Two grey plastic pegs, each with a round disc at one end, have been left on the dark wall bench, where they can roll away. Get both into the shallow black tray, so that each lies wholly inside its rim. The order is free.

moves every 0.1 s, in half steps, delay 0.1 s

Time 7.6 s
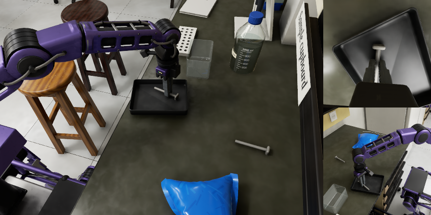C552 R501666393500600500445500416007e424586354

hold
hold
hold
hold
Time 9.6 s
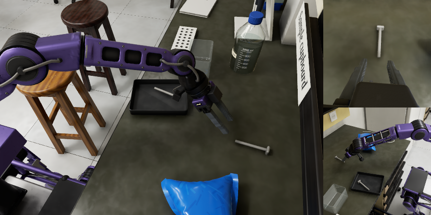C552 R547655346559575472458499409040e426584348

R521512485496498489500
hold
hold
hold
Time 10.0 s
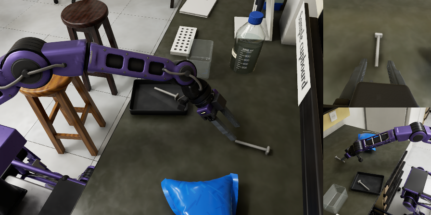C552 R551657343564571471459500409040e427587348

hold
R513514492
R529530486
R535540484
R533536487
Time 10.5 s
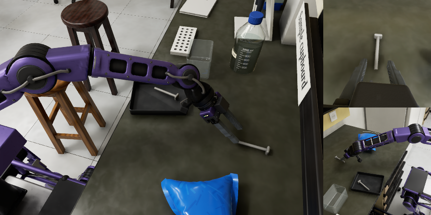C552 R554660342564571471459500409040e430592346

R526528488
R517520493
R509508497
hold
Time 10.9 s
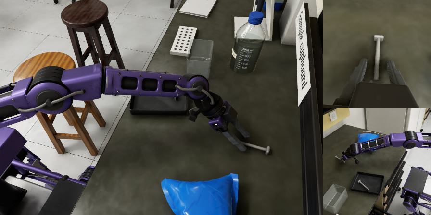C552 R560666340564571471459500409040e434605342

hold
R500500500500498500460
hold
R500500498
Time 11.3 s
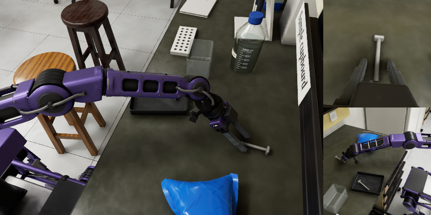C552 R560666339565571471460500409036e434605342

hold
hold
hold
R498498502
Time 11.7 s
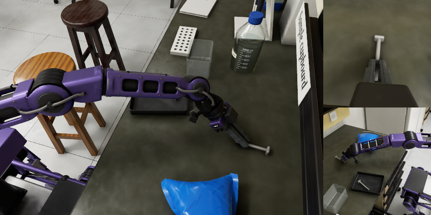C552 R560666339565571471460500408007e434605342

R491482507
R480462513
R457452529
R432456545
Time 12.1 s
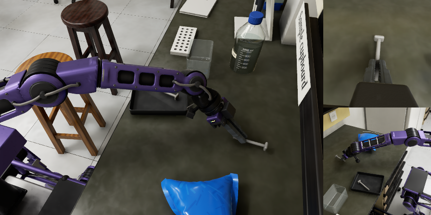C552 R557661341565571472460500408007e432599344

R416464555
R412474556
R409482558
R407486560500500500500
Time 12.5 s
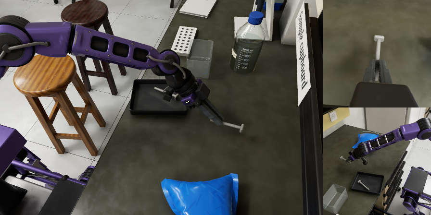C552 R539654354565570472460500408007e419578355

R407490560
R407492560
R409496560e433464536
R409500560e434468532
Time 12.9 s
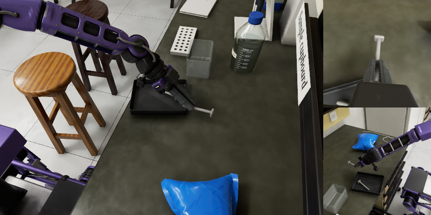C552 R518652367566570472461501408007e403566367

R409502560e431476535
R409504560
R420506552500500500500
R434510542
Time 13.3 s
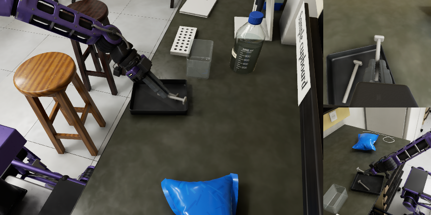C552 R498652380565570472461500408007e387560374

R452512531
R468512521
R484508510
R495504503
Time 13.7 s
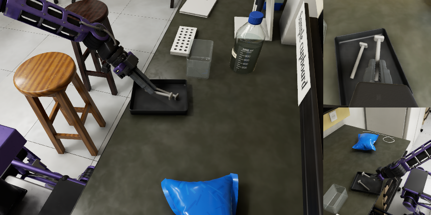C552 R488655386565570472461500408007e379560378

hold
hold
R500516500
R500534500500500502500
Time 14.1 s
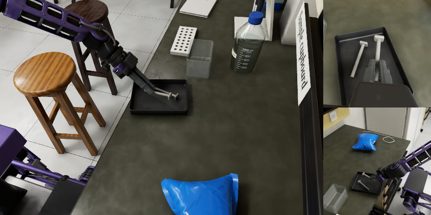C552 R488655386565570472461500408007e379560379

R500540500
R500536500
R500528500
R500520500
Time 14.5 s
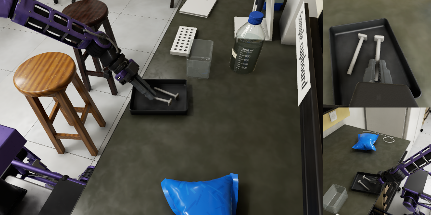C552 R488663386565571472461500408007e381564382

hold
hold
R500500500
hold
R500500500500500500523
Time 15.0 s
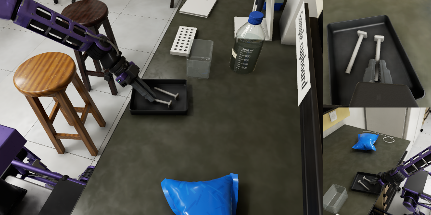C552 R488665386565571472461500408007e381566383

hold
hold
hold
R500496500
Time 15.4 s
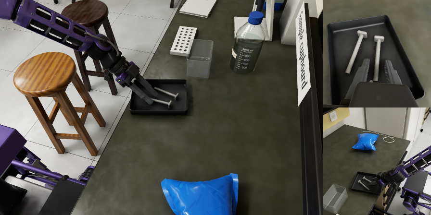C552 R488665386565571472461500408030e381566383

R498478500
R494456497
R483432491
R468416485
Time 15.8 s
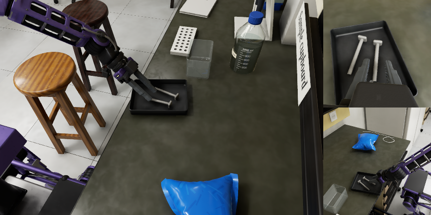C552 R487658385565571472461500408030e380563381

R449420477
R440436472
R448456473
R463474480
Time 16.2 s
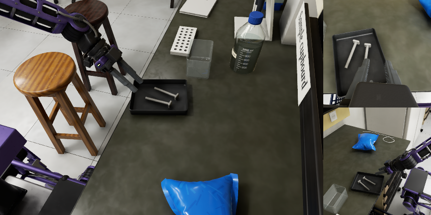C552 R476642380565571473461500408030e369549371

R481490491
hold
hold
hold
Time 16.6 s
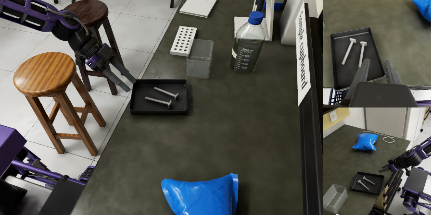C552 R472640378565571472461500408030e365545367

hold
hold
hold
hold
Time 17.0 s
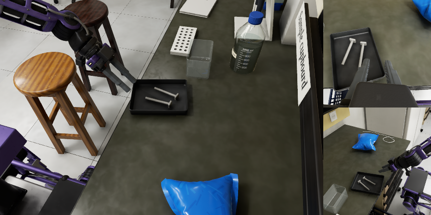C552 R472640378565571472461500408030e365546367

hold
hold
hold
hold
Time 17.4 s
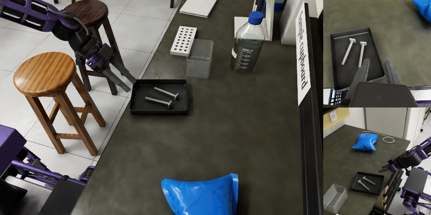C552 R472640378565571472461500408030e365546367

done
